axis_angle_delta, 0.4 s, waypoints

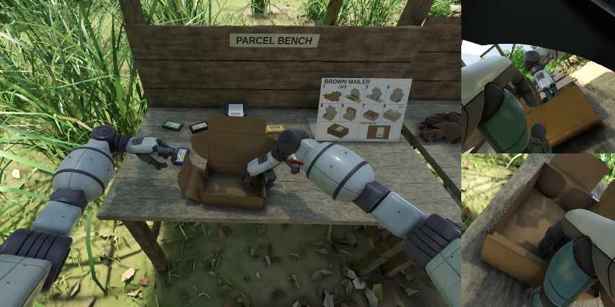R 651 -117 26, -2 -10 -100, 9 99 -10, 50, tips 21 23 153, 30 93 155, 6 93 154. L 681 228 127, -5 -66 -75, 6 74 -67, 17, tips 24 -32 133, 26 -84 136, 8 -54 93. Base. Head 0 46. Camera 112 0 766, 70 0 -72, 0 -100 0

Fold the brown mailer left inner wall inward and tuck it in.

right position: 0.0 -0.1 -1.2; rotation: -0.97 -0.12 -0.21 1.3; gripper: 5.7; thumb: 0.0 0.1 0.0; index: 0.0 1.4 0.2; middle: 0.0 -0.1 0.0
left position: 0.3 1.0 -0.5; rotation: 0.23 0.65 -0.73 0.4; gripper: 1.6; thumb: 0.0 -0.1 0.0; index: 0.0 0.0 -0.1; middle: 0.0 0.0 0.0
base: 0.0 0.0 0.0
head: -0.1 0.0
